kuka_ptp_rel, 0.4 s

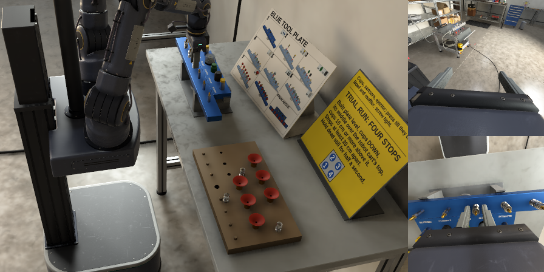R joints -60 45 -26 87 3 64 37, 406 83 96, 0 0 -100, 1 100 0, 27. L joints 113 -11 11 101 -58 89 -69, -169 476 296, -86 -32 -41, -35 94 0, 110. Torso joints 485. Base. Camera -10 -1421 1102, 23 72 -66, 97 -25 6

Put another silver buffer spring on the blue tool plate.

R: PTP_REL {A1 -0.43, A2 -1.24, A3 -0.19, A4 -1.46, A5 -0.40, A6 2.69, A7 0.26}
